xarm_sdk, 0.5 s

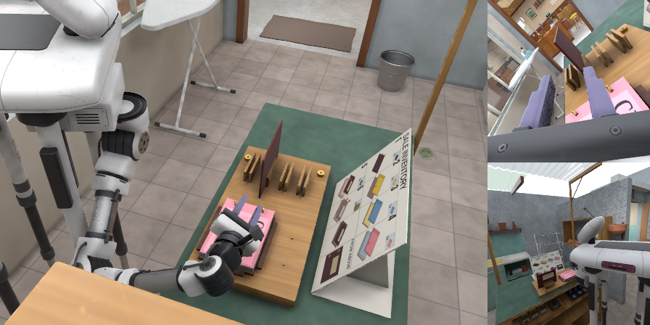R 561 -218 161, 43 90 -2, 79 -38 -48, 34. Camera 437 -936 916, 10 75 -65, 99 -9 6
arm.set_servo_cartesian([560.8, -217.6, 160.6, -91.9, -61.5, -23.7])
arm.set_gripper_position(261)

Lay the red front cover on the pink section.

arm.set_servo_cartesian([588.2, -117.2, 161.4, -30.3, -88.4, -83.3])
